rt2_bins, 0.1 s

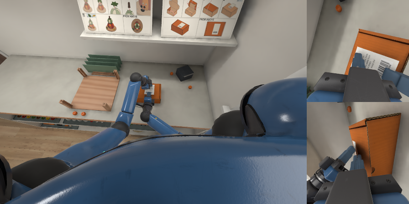R 503 -79 101, 90 -27 -34, -33 10 -94, 0. L 583 -108 98, 29 -45 -85, -92 12 -38, 0. Base. Camera 91 -15 787, 44 -11 -89, -23 -97 0

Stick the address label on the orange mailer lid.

0 128 128 128 128 128 128 219 128 128 128 128 128 128 254 128 128 128
